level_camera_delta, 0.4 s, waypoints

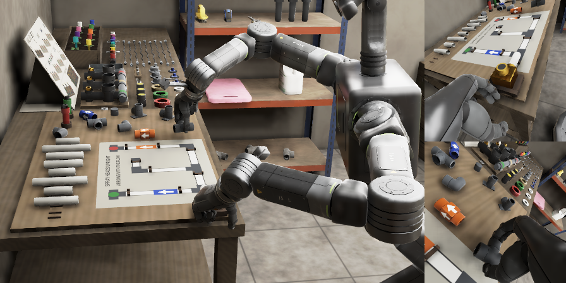R -77 654 1708, -1 100 0, -34 -1 94, 38, tips 15 18 125, 23 68 125, 7 73 126, -10 41 58, -21 40 52. L 36 684 1173, 20 94 28, 81 0 -59, 42, tips 15 -18 124, 23 -75 125, 6 -75 125, -10 -40 66, -21 -39 60. Base. Camera 1571, 1 38 92, 100 -2 0

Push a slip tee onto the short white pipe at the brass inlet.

R513494422500463500485t500515497i501497500m499490497r500502500l500500500 L500501500500500500501t500500500i500499500m500500500r500500500l501501500 B500500500
